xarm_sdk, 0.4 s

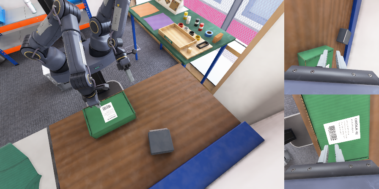R 475 -30 133, 0 0 -100, 98 -17 0, 17. L 458 203 189, 77 -2 -64, 64 -2 77, 23. Base. Camera 904 49 784, -47 23 -86, 50 87 -4
right.set_servo_cartesian([474.8, -29.7, 133.0, 179.8, -0.1, 80.0])
right.set_gripper_position(135)
left.set_servo_cartesian([458.4, 202.9, 188.9, 130.1, -0.2, 88.2])
left.set_gripper_position(179)
base.move(0.0, 0.0, 0.0)

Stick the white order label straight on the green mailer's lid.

right.set_servo_cartesian([453.8, -125.0, 161.4, 179.8, 0.0, 80.0])
right.set_gripper_position(288)
left.set_servo_cartesian([459.3, 202.6, 188.9, 130.1, -0.2, 88.3])
left.set_gripper_position(335)
